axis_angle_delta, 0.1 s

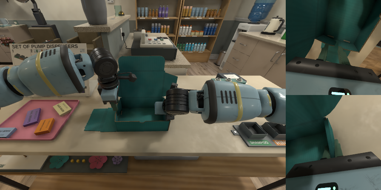R 602 -102 822, 57 1 -82, 1 -100 0, 9. L 586 121 887, 16 0 -99, -99 -5 -16, 31. Base. Camera 227 1 1224, 78 0 -62, 0 -100 0

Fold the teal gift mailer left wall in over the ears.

right position: 0.2 0.0 -0.7; rotation: -0.01 -1.00 0.00 2.5; gripper: 0.6
left position: 0.4 0.7 1.5; rotation: -0.07 0.07 1.00 8.1; gripper: 2.4
base: 0.0 0.0 0.0
